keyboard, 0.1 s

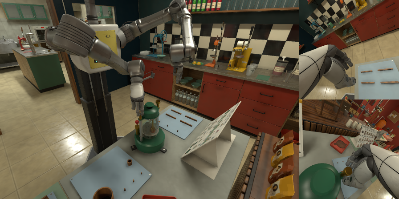R -50 417 630, 1 100 0, 1 0 -100, 34, tips 15 26 134, 25 76 135, 7 76 135, -11 45 68. L 192 347 899, 0 100 0, -29 0 -96, 33, tips 14 -26 134, 25 -75 136, 7 -75 135, -11 -44 72. Base. Camera 700, 0 48 88, 100 0 0

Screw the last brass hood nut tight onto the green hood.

R> x1 index 1 -1 1 middle 0 -1 0 ring 0 -1 2 L> x1
